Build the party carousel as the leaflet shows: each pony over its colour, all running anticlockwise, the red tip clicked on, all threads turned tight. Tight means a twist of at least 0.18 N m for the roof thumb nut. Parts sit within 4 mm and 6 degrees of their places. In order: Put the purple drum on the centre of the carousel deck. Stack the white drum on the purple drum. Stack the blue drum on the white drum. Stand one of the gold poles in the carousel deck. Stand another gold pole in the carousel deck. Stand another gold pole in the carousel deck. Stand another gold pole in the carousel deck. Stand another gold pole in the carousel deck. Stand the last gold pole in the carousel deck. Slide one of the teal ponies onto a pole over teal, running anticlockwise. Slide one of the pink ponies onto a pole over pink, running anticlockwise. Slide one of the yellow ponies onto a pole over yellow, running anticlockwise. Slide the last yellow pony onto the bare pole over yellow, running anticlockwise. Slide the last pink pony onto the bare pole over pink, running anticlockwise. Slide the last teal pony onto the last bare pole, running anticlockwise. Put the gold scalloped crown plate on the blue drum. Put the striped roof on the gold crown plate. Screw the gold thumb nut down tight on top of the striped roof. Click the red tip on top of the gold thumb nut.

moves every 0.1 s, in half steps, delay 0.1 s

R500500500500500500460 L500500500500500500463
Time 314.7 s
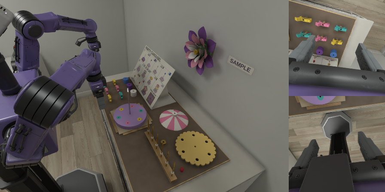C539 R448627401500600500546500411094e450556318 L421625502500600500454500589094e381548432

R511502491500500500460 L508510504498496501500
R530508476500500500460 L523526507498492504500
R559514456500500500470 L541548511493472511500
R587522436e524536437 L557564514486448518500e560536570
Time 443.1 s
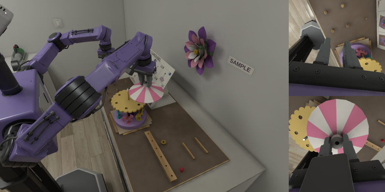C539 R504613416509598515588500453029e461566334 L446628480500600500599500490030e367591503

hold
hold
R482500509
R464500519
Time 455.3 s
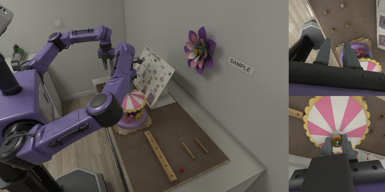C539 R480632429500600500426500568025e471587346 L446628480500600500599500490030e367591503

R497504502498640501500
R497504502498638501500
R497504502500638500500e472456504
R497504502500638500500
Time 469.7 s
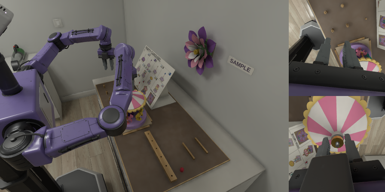C539 R480633429501600500420500440037e475606351 L446628480500600500599500490030e367591503

hold
hold
hold
R499500498500502500463
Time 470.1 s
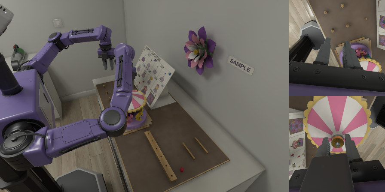C539 R480633429501600500434500425037e474609351 L446628480500600500599500490030e367591503

hold
hold
hold
R502500499500504500500
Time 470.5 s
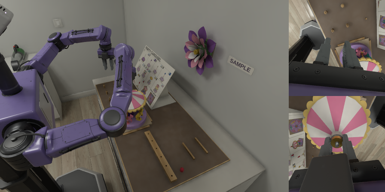C539 R479633429501600500434501425027e475609351 L446628480500600500599500490030e367591503

R502500499500528500500e500498500
R502500499500558500500
R502500499500592500500
R502500499500616500500
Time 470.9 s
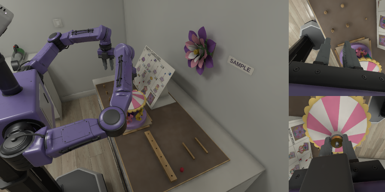C539 R479633429501600500419501442027e475608351 L446628480500600500599500490030e367591503

R500500500500632500500e497452487
R500500500500636500500
R500500500500636500500
R500500500500636500500e490450490
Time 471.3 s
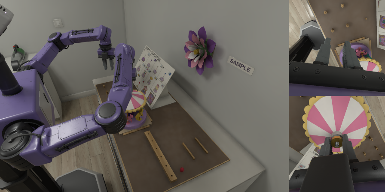C539 R480633429500600500402501519027e474600349 L446628480500600500599500490030e367591503

R499500498500636500500
R499500498500636500500e488458491
R499500498500636500500
R497500500500636500500
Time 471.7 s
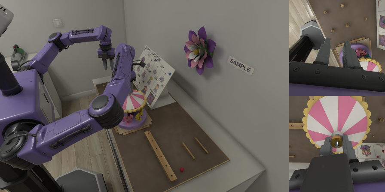C539 R480633429500600500450501587027e472590347 L446628480500600500599500490030e367591503

R497500500500636500500e480452498
R498500501500636500500
R498500501500636500500
R498500501500636500500e474456503
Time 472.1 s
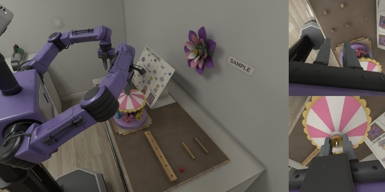C539 R480633429500600500533500594027e469582346 L446628480500600500599500490030e367591503

R497500502500636500500
R497500502500636500500
R498500504500636500500e466460509
R500500503500636500500
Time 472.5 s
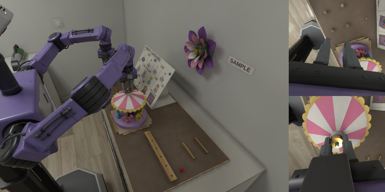C539 R480633429499600500593500536027e463573347 L446628480500600500599500490030e367591503

R500500503500634500500
R500500503500636500500e460462517
R500500503499636498500
R500500503499636498500
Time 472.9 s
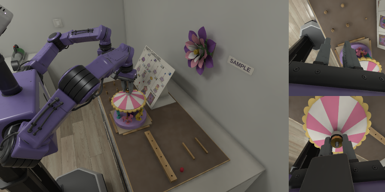C539 R479633429500600500588500453027e457566349 L446628480500600500599500490030e367591503

R501500502499636498500e455470523
R502500503499636498500
R501500502499636498500
R501500502499634498500
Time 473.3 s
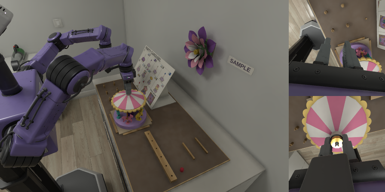C539 R479633429500600500522500402027e448561353 L446628480500600500599500490030e367591503

R503500500499634498500e452484530
R503500500499636498500
R503500500499636498500
R503500500499634498500
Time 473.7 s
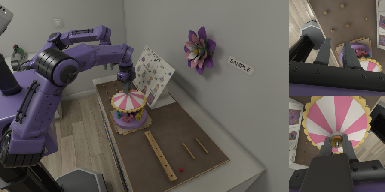C539 R479633429500600500441500420027e440557358 L446628480500600500599500490030e367591503

R502500499499620498500
R502500499499600498500
R502500499499562498500e484502512
hold
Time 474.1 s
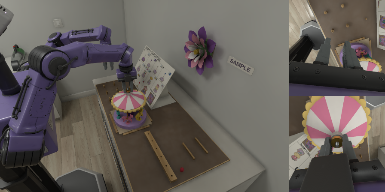C539 R479633429500600500402500479027e431557364 L446628480500600500599500490030e367591503

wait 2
R502500499500500500500
R502500499500500500510
hold
R500498497498496501500
R500498497498472501500
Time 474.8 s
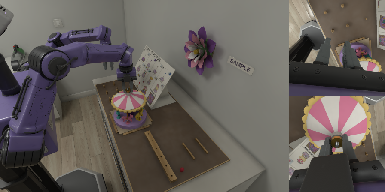C539 R479633429500600500401500485027e431557364 L446628480500600500599500490030e367591503

R500498497500442500500
R502498499500406500500
R502500499500382500500
R500502500498370501500
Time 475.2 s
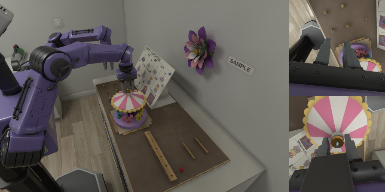C539 R480633429501600500410500455037e434557362 L446628480500600500599500490030e367591503

R500502500498366501500e551510468
R498500501500364500500
R500500500501364502500
R499500498501364502500
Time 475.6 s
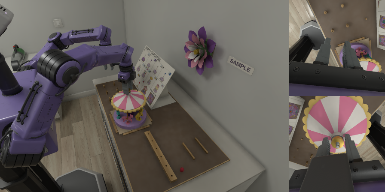C539 R480633429501600499473500404037e442558357 L446628480500600500599500490030e367591503

R499500498500364500500e550524473
R500500500500364500500
R500500500500364500500
R500500500500366500500e545534480
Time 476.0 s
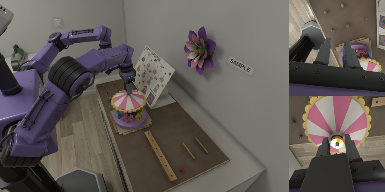C539 R479633429500600500556500417037e451562352 L446628480500600500599500490030e367591503

R500500500500366500500
R500500500500364500500
R500500500500364500500e540542486
R500500500500364500500
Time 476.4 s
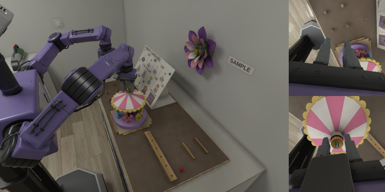C539 R480633429500600501599500488037e459568348 L446628480500600500599500490030e367591503

R500500500500364500500
R502500499500364500500e533544494
R500500500500366500500
R500500500500366500500e529548498
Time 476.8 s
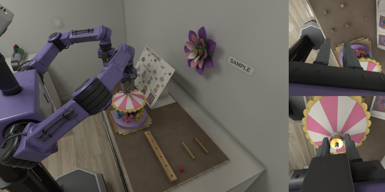C539 R480633429499600500574500567037e465576347 L446628480500600500599500490030e367591503

R500500500500364500500
R500500500500364500500e523550500
R500500500500364500500
R500502500500364500500
